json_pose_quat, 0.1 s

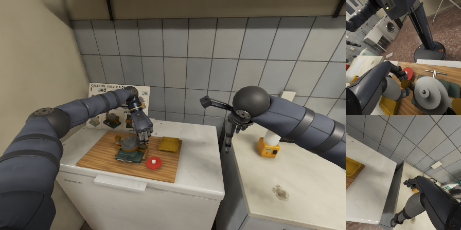R 560 5 222, 0 0 -100, 100 0 0, 96, tips 15 -12 123, 21 106 124, 4 106 125, -13 107 122, -28 104 102. L 523 369 114, 0 0 -100, 52 86 0, 22, tips 15 -26 125, 24 -63 126, 7 -64 126, -10 -40 66, -21 -39 60. Base. Camera 132 36 551, 78 35 -52, 40 -92 0
{"right": {"position": [0.560, 0.005, 0.222], "rotation": [0.000, 0.707, 0.707, 0.000], "gripper": 0.096, "thumb": [0.015, -0.012, 0.123], "index": [0.021, 0.106, 0.124], "middle": [0.004, 0.106, 0.125], "ring": [-0.013, 0.107, 0.122], "little": [-0.028, 0.104, 0.102]}, "left": {"position": [0.523, 0.369, 0.114], "rotation": [0.001, -0.269, -0.963, -0.001], "gripper": 0.022, "thumb": [0.015, -0.026, 0.125], "index": [0.024, -0.063, 0.126], "middle": [0.007, -0.064, 0.126], "ring": [-0.010, -0.040, 0.066], "little": [-0.021, -0.039, 0.060]}, "base": [0.000, 0.000, 0.000]}

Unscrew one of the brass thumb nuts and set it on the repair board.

{"right": {"position": [0.561, 0.005, 0.222]}, "left": {"position": [0.524, 0.370, 0.113], "rotation": [0.001, -0.203, -0.979, 0.000], "gripper": 0.004, "thumb": [0.017, -0.048, 0.118], "index": [0.022, -0.055, 0.123], "middle": [0.006, -0.056, 0.122], "ring": [-0.010, -0.040, 0.063], "little": [-0.021, -0.039, 0.058]}}
